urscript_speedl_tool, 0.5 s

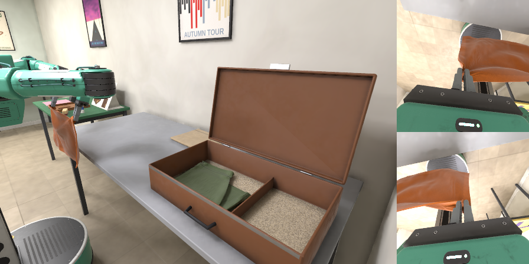R -612 297 1017, -28 91 -29, 71 0 -70, 6. L -912 295 1314, -29 92 -28, 71 1 -71, 6. Base. Camera 1345, 0 35 94, 100 1 0

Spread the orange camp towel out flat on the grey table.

speedl(in_tool([0.049, -0.001, 0.099, 0.00, -0.05, 0.00]), a=5) # right
rq_move(238) # right
speedl(in_tool([0.050, 0.000, 0.099, -0.01, -0.04, 0.00]), a=5) # left
rq_move(238) # left
set_base([0.000, 0.000, 0.000])
